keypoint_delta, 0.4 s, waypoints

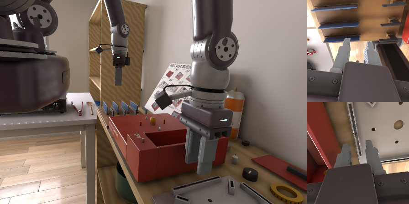R 106 194 331, 0 100 0, 41 0 -91, 30. L -151 98 801, -1 100 0, 16 0 -99, 30. Base. Camera 262, 2 22 98, 100 -7 0

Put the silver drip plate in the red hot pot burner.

R500512500500500500500500500 L500512500500500500500500500 B500500500
